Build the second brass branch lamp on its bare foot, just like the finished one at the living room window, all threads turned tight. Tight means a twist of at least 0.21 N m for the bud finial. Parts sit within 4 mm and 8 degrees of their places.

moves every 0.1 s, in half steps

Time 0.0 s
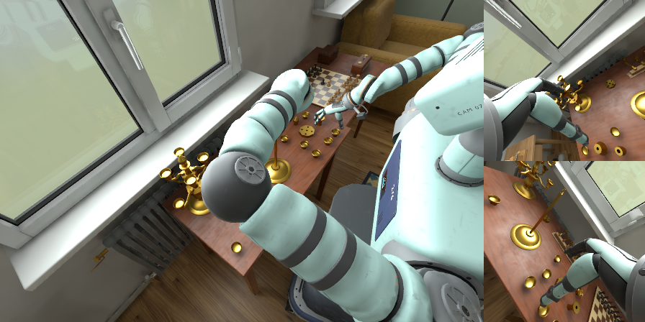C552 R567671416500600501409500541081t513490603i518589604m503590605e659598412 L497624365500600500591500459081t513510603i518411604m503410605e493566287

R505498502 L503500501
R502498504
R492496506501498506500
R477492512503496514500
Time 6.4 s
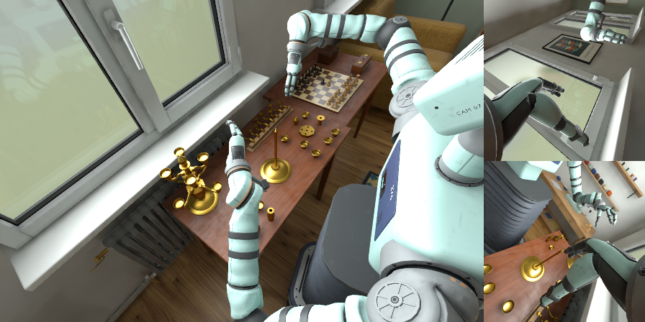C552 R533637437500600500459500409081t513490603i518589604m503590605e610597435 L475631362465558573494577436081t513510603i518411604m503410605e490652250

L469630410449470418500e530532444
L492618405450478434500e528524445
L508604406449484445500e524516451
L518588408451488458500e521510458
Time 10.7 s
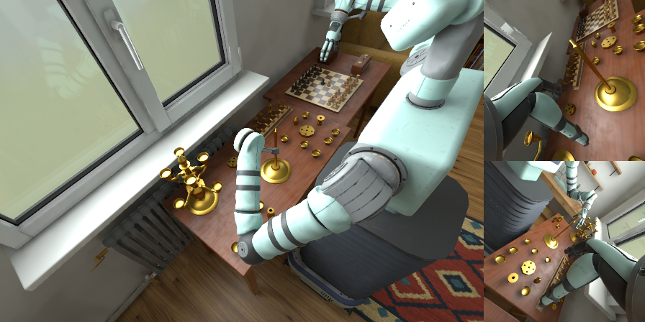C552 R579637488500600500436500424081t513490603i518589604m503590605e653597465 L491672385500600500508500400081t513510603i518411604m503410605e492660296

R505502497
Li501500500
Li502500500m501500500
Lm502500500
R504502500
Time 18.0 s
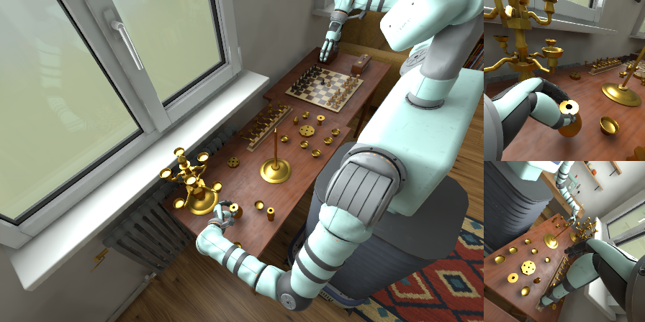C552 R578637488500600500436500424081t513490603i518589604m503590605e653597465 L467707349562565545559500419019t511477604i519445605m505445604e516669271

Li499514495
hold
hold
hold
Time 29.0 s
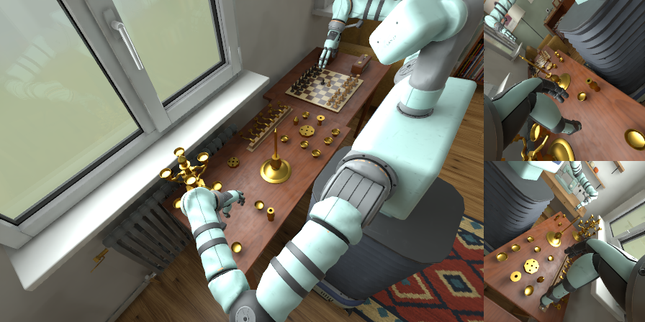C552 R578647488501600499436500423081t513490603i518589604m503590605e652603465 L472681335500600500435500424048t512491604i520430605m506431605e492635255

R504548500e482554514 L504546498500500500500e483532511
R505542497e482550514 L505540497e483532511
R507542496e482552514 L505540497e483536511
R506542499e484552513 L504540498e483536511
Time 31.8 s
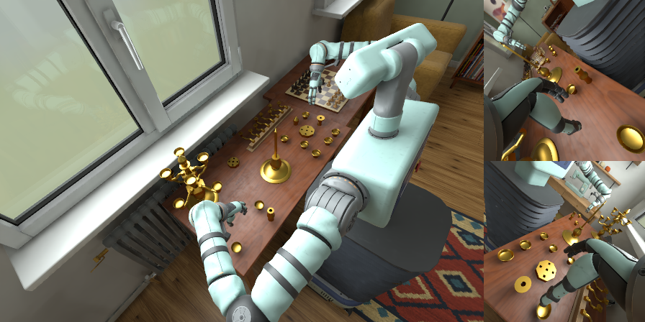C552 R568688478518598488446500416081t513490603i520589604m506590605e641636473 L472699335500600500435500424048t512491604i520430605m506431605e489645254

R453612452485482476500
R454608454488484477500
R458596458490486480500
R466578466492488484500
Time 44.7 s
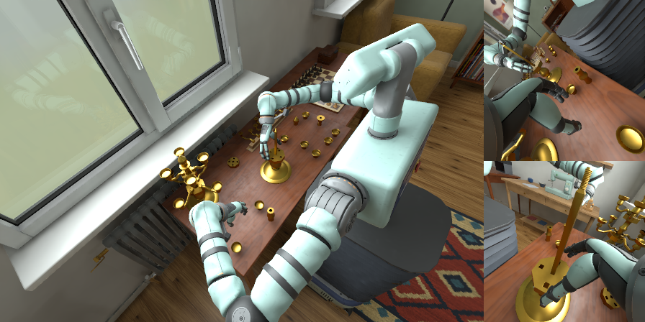C552 R511693408537588471437500422081t513489603i520589604m505589605e579666462 L473699335501600500435500424048t512491604i520430605m506431605e489645254

R495474507
R499488503
hold
hold
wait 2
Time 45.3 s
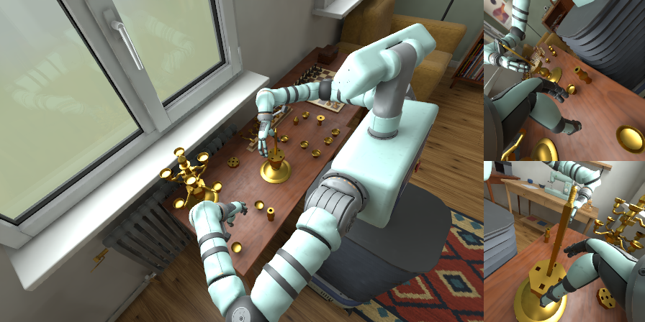C552 R510690409537588471437500422081t513489603i520589604m505589605e578664462 L473699335501600500435500424048t512491604i520430605m506431605e489645254

R497494520502502504500t500505501i500495501m500495500
R489490544506504508500t500511501i500489501m500489500
R497490573511506512500t500511501i500487501m500488500
R510492598513506516500t500512500i500489500m500488500
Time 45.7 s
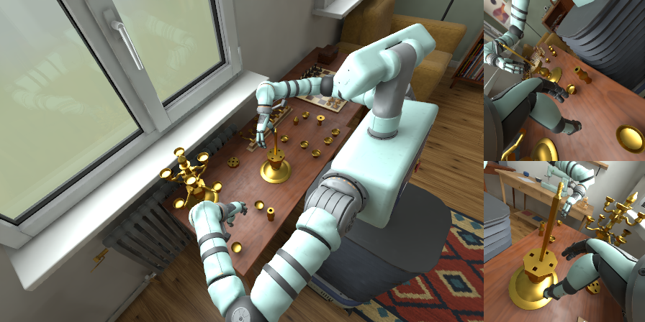C552 R508689421530592475435500424065t513500605i520577606m505578605e580660465 L473699335501600500435500424048t512491604i520430605m506431605e489645254

R525500611514506518500t500512500i500489500m500488500
R541508614514506515500t500512500i500489500m500488500e549490524
R549516612513506511500t500512500i500489500m500488500
R551526611511504512500t500507500m500493500
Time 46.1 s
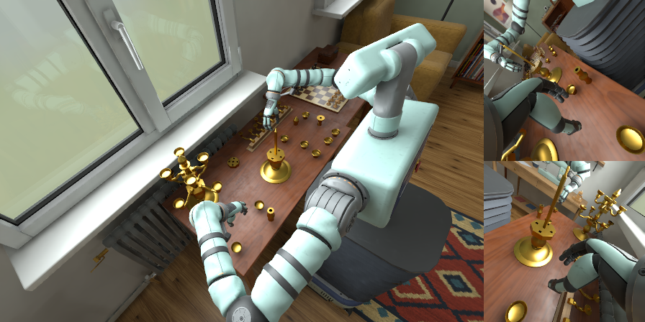C552 R516691446518597483431500427037t513514605i520564606m505563605e595658472 L473699335501600500435500424048t512491604i520430605m506431605e489645254

R548532610510504511500t500504499i500498499m500498499
R547536609512504510500t500499500i500497500m500498500
R542540609512504510500t500503500i500497500m500497500
R538542609509504509500t500504500
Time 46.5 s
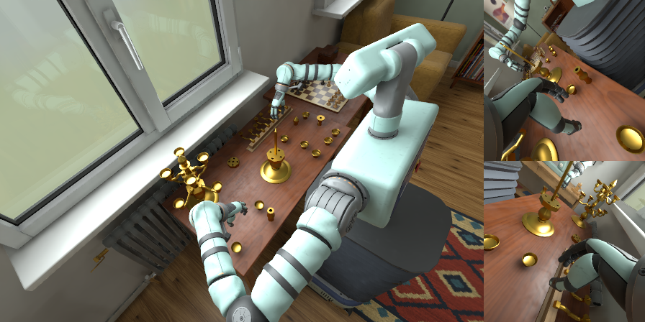C552 R525700471510599490429500429031t513517604i520560605m505560605e607657474 L473699335501600500435500424048t512491604i520430605m506431605e489645254

R534544606508504507500t500505499i500498499m500498499
R530546602510504506500t501512498i500494499m500494499
R523542589510504506500t500501500i500499500m500499500
R517534572507502505500t500506499i500497499m500497499
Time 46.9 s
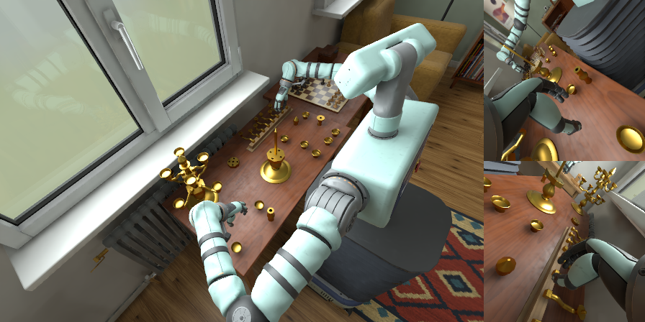C552 R530709493505600495427500431020t513524604i520556605m505557605e608657474 L473699335500600500435500424048t512491604i520430605m506431605e489645254

R511524548506502504500t499495501i500503501m500502501
R507516528m500502501
R506508512504500503500
R503502501i500501500
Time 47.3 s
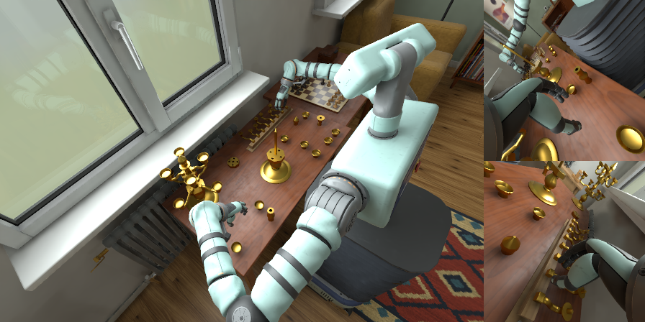C552 R531712499503600497427500431025t512520604i520559606m505558605e605657474 L473699335501600500435500424048t512491604i520430605m506431605e489645254

R503500496
hold
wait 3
R503500496
hold
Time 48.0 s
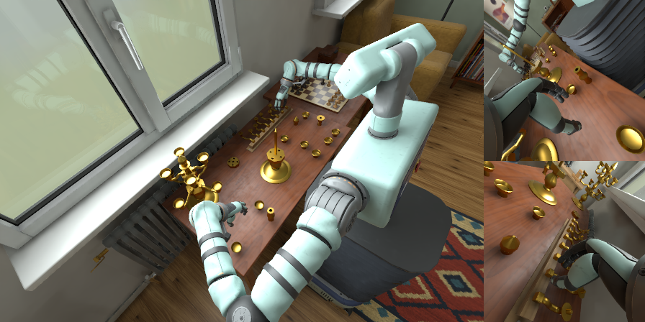C552 R531712499503600498427501431026t512520604i520559605m505558605e604657474 L473699335501600500435500424048t512491604i520430605m506431605e489645254

hold
hold
R505516497t500501500i500499500
R507532496
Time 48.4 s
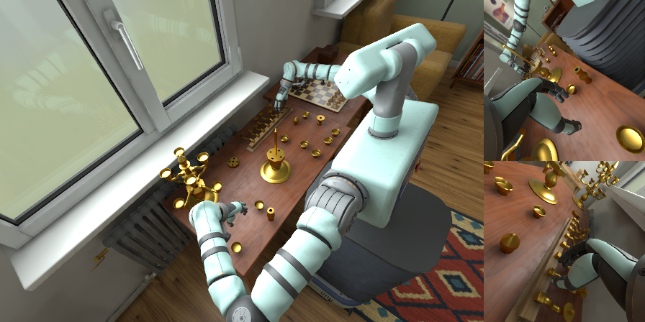C552 R531715499503600498427500432026t512520604i520558605m505558605e604658474 L473699335501600500435500424048t512491604i520430605m506431605e489645254

R506534495
R506528495
R504516495500500500500
hold
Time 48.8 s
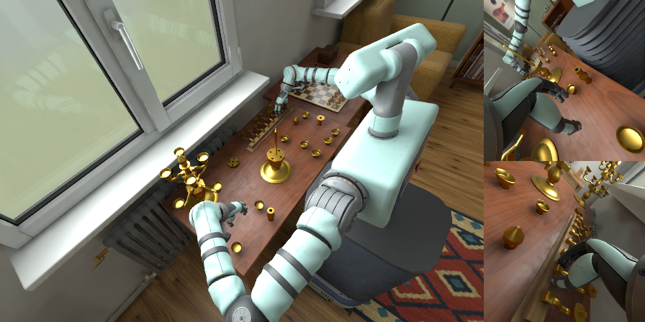C552 R531719498503600497427500431025t513521604i520558605m505558605e602660473 L473699335500600500435500424048t512491604i520430605m506431605e489645254

R505504497500500500500
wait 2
Rt500502500i500497500m500498500
Rt500504500i500495500m500495500
Rt500505500
Ri500494500m500495500
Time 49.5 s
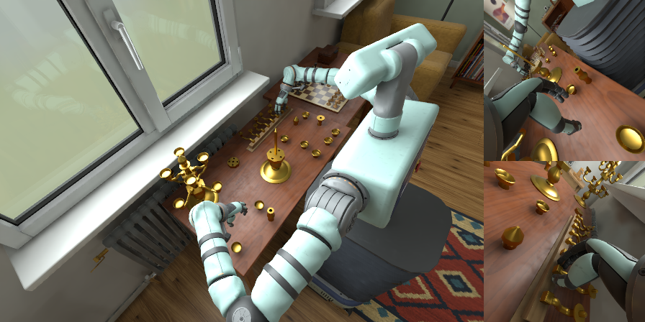C552 R531719498503600497427500431019t513524604i520556606m505554605e602660473 L473699335501600500435500424048t512491604i520430605m506431605e489645254

Rt500504500i500493499m500495500
Rt500499500i500492499m500495500
Ri500492499m500495500
Rm500495500
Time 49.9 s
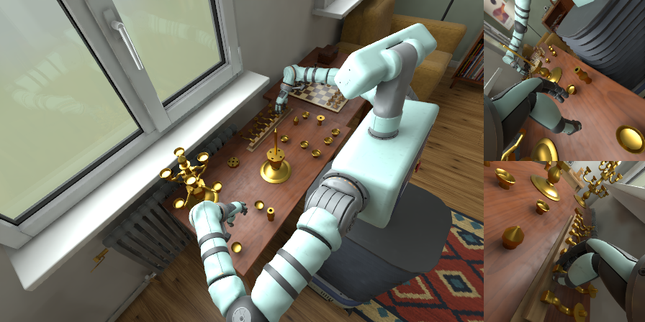C552 R531719499503600497427500431011t513525604i520549605m505549605e602660473 L473699335501600500435500424048t512491604i520430605m506431605e489645254

Ri500497500m500499500
Rt501508498i499498499m500498499
Rt502516495i498494497m499494496
Rt502522492i497491496m499491495
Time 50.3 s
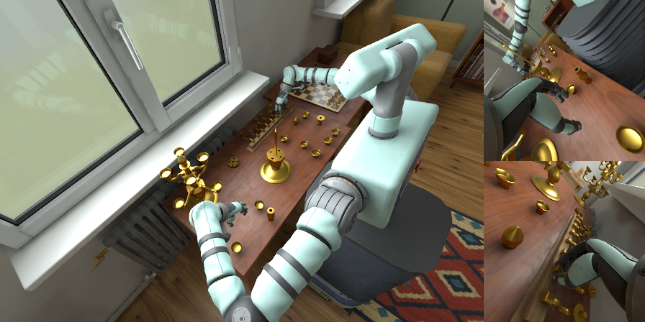C552 R531719498503600497427500431008t513526604i520547605m505547605e602660473 L473699335501600500435500424048t512491604i520430605m506431605e489645254

Rt502519493i498490496
R505502497m500491495
R505500497
R505490497
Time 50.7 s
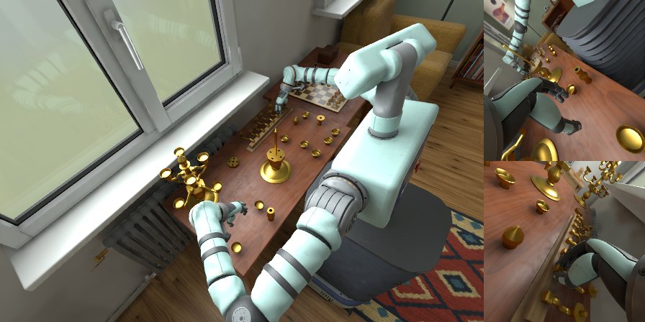C552 R531719499503600497427500431007t513527604i520547605m506547604e602660473 L473699335501600500435500424048t512491604i520430605m506431605e489645254

R505476497
R505468497
R507470496
R506482495
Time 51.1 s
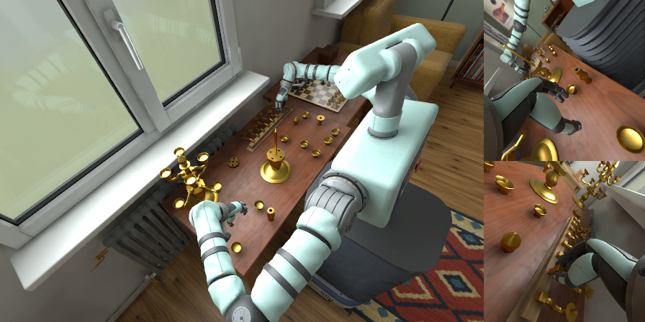C552 R531714499503600497427501431007t513527604i520547605m506547604e604658474 L473699335501600500435500424048t512491604i520430605m506431605e489645254

hold
hold
hold
hold
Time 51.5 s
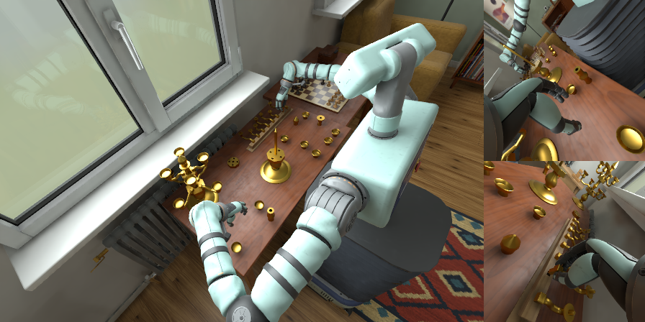C552 R531713499503600497427500431007t513527604i520547605m506547604e604658474 L473699335501600500435500424048t512491604i520430605m506431605e489645254

R511480487
R519460472501500502500
R512442444502500504500
R499432420502500504500e524496503
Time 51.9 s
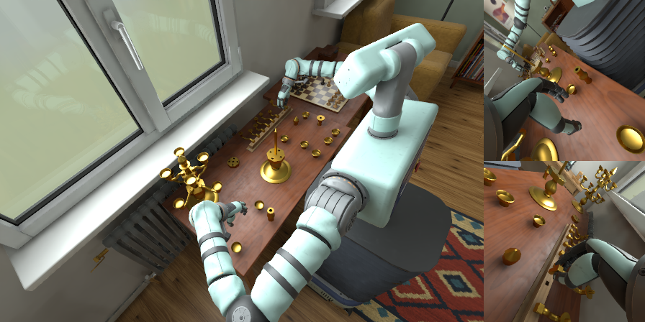C552 R532706492502600499427501431007t513527604i520547605m506547604e612655475 L473699335501600500435500424048t512491604i520430605m506431605e489645254

R481436402
R466446391499498503500
R457456387500498504500
R453464387
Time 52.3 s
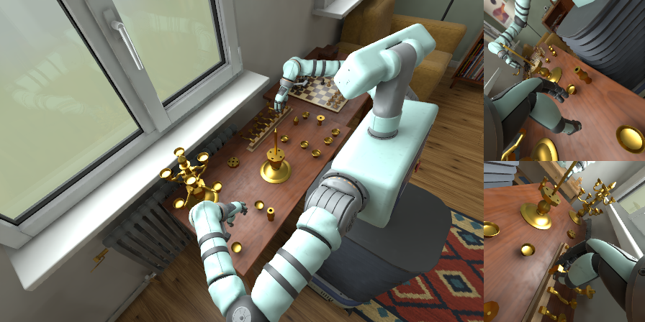C552 R525694470501600500428501431007t513527604i520547605m506547604e614655475 L473699335501600500435500424048t512491604i520430605m506431605e489645254

R450470386499498503500
R451476383500498504500
R455480382
R458486380
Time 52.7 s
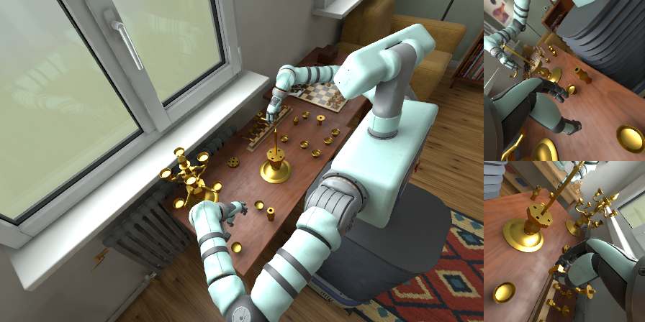C552 R514689445499600501428500430007t513527604i520547605m506547604e602657474 L473699335501600500435500424048t512491604i520430605m506431605e489645254

R465492379500500504500
R472498380
R486506395500498504500
R497510411
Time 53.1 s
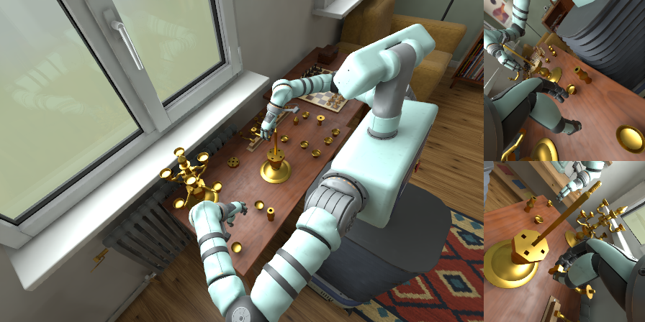C552 R507689420497600502429499430007t513527604i520547605m506547604e589661469 L473699335501600500435500424048t512491604i520430605m506431605e489645254

R506510438
R509506461501500502500
R508504480
hold
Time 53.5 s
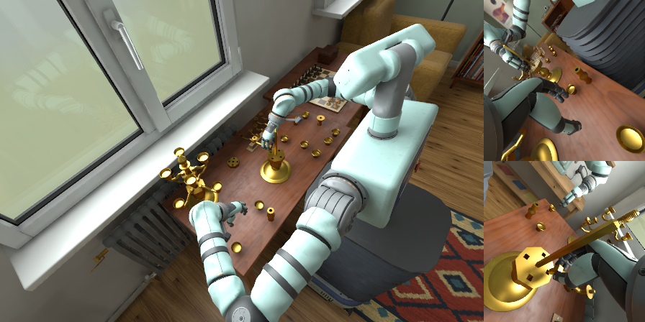C552 R507690410496600503429499430007t513527604i520547605m506547604e585663466 L473699335501600500435500424048t512491604i520430605m506431605e489645254

hold
R504498500
hold
hold
hold
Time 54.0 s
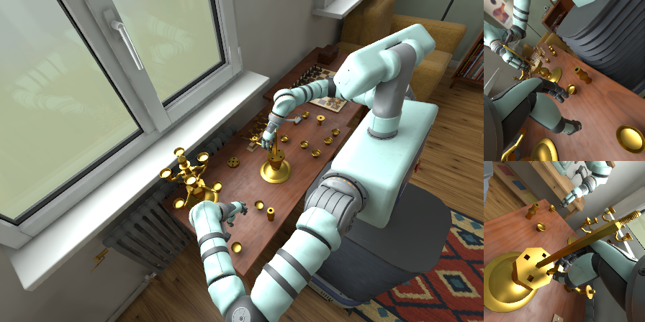C552 R508690410496600502429499430007t513527604i520547605m506547604e585663466 L473699335501600500435500424048t512491604i520430605m506431605e489645254

hold
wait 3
R504506500502498504500
R506514499504496507500
R506518499
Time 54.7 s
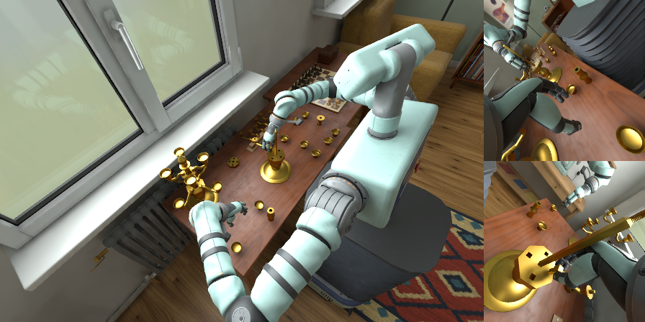C552 R508692410494600504430498429007t513527604i520547605m506547604e586664466 L473699335501600500435500424048t512491604i520430605m506431605e489645254

R504518500
R504516498
R504512498t503519493
R504508500
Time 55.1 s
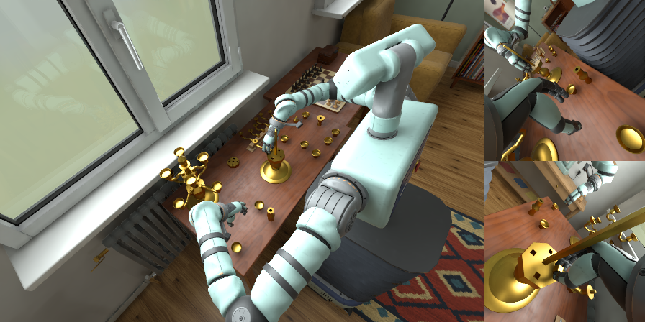C552 R508696410493600504430498429007t513527604i520547605m506547604e587667466 L473699335501600500435500424048t512491604i520430605m506431605e489645254

hold
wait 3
Rt502510497i499495498m499495498
Rt499500500i500499500m500499500
Rt500499500i500501500m500501500
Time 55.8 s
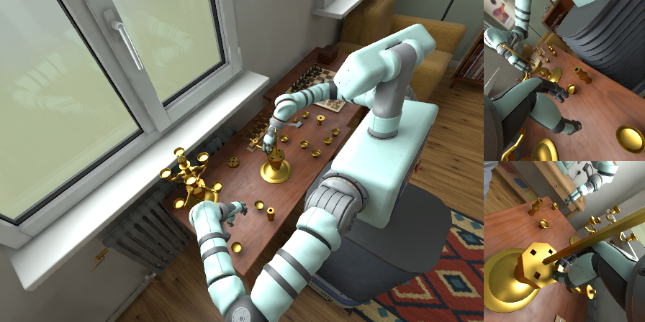C552 R508696410493600504430498429008t513527604i521547605m506548605e587667466 L473699335501600500435500424048t512491604i520430605m506431605e489645254

Rt500498500i500502500m500502500
Rt500498500i500503500m500502499
Rt500497500i500503500m500503499
Rt500492500i501511500m500508500
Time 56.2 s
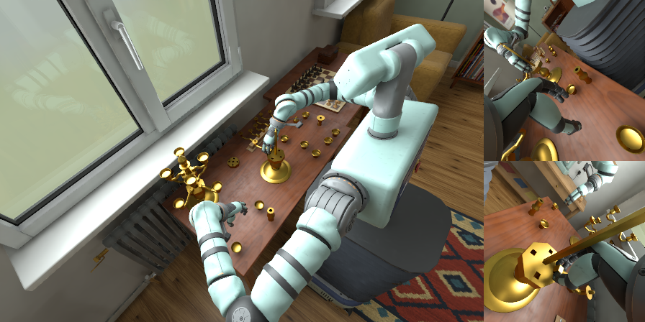C552 R508696410493600504430498429012t512525604i521549605m506550604e587667466 L473699335501600500435500424048t512491604i520430605m506431605e489645254

Rt501490501i501512501m500508501
Rt501490501i500512501
Rt501492501i499508500
R503494501i498506500m499501500
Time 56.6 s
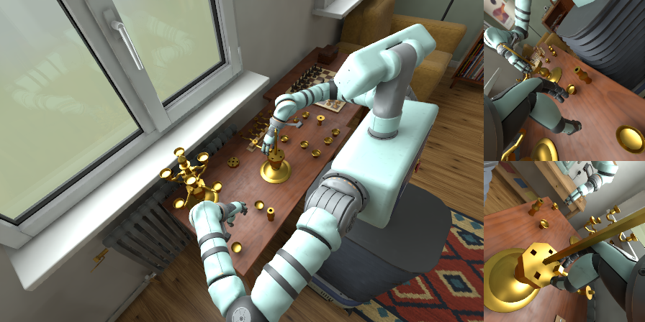C552 R508696410493600504430498429029t513518604i521561605m506558605e587667466 L473699335501600500435500424048t512491604i520430605m506431605e489645254

R503478501
R504466500t500502500i500502500
R504468498t500512499i500496500m500496499
R504478498t500503500i501499500m500501500
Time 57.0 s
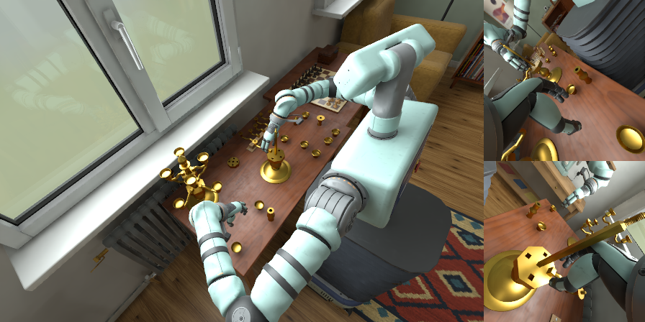C552 R508690410493600504430498429030t513518604i520564605m505557605e586663467 L473699335501600500435500424048t512491604i520430605m506431605e489645254

R504490500t500502500i500496500m500501500
Rt500503500i500499500m500500499
R503498501t501512497i499495499m500495498
Rt499500500i500499500m500501500
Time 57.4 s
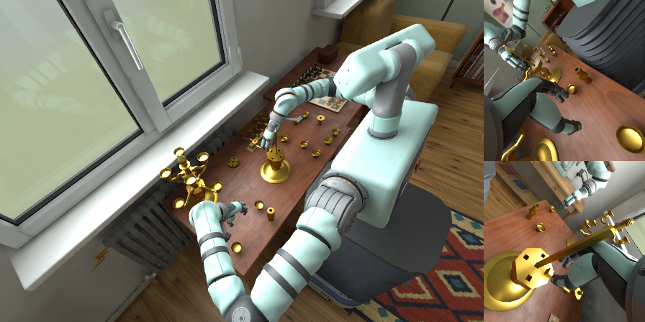C552 R508689410493600504430498429022t513524604i520560605m505556604e586663467 L473699335501600500435500424048t512491604i520430605m506431605e489645254

Rt499496501i500498501
Ri501500501m500503502
hold
hold
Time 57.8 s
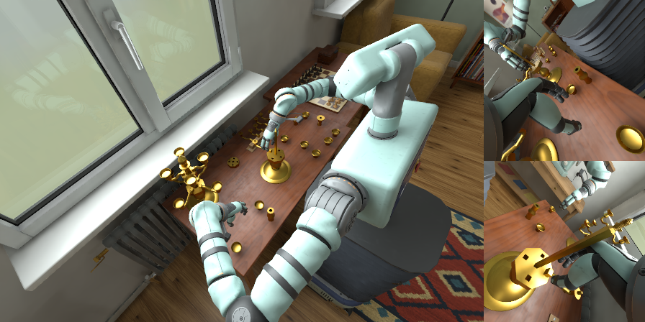C552 R508689410493600504430498429026t512520605i520559606m505558606e585663467 L473699335501600500435500424048t512491604i520430605m506431605e489645254

R495488516
R485476537497500499500
R478476567496502497500
R474490594497504495500
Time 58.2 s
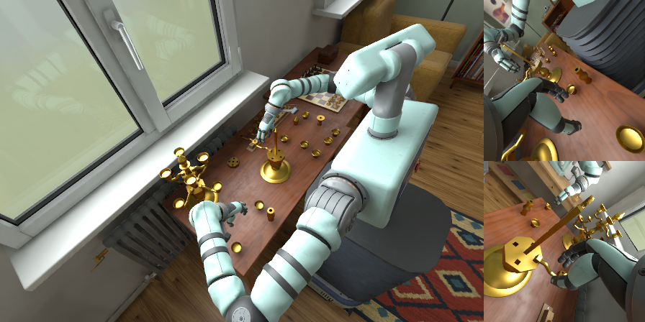C552 R503685421495600502429498429026t512520605i520559606m505558606e586660468 L473699335501600500435500424048t512491604i520430605m506431605e489645254

R475522605495504496500
R478554601495504496500
R474578585497504495500
R467590567498504496500
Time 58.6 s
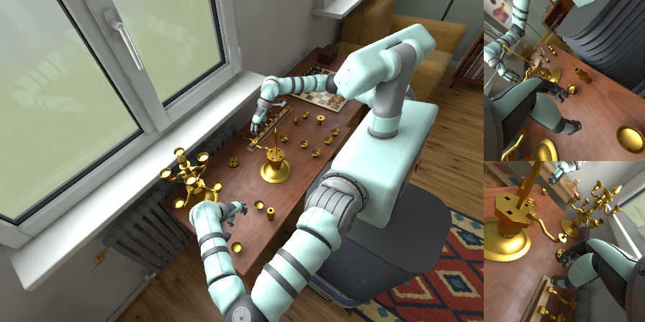C552 R497697442500600498427499431026t512520605i520559606m505558606e587661468 L473699335500600500435500424048t512491604i520430605m506431605e489645254

R465584545499504498500
R465570529499504498500
R472550515
R482532505
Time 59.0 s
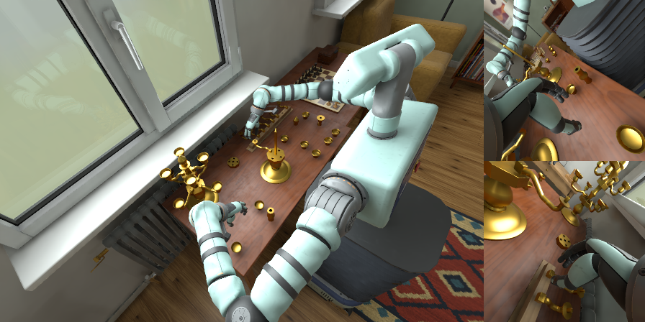C552 R490711448502600497426499433026t512520605i520559606m505558606e580665463 L473699335501600500435500424048t512491604i520430605m506431605e489645254

R494514501
R502504499
R504500498
R504498498500500500500
